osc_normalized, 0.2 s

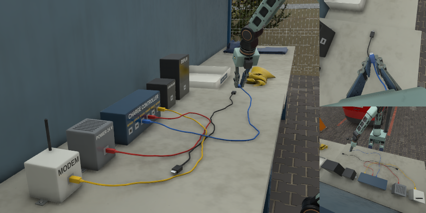R 495 -265 955, 22 -45 -87, -88 -47 1, 16. Base. Camera 235 1278 1345, 37 -88 -31, -92 -38 -4

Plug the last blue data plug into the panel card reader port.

[0.156, 0.072, 0.002, 0.009, -0.001, 0.221, 1.00, 0.000, 0.000, 0.000]
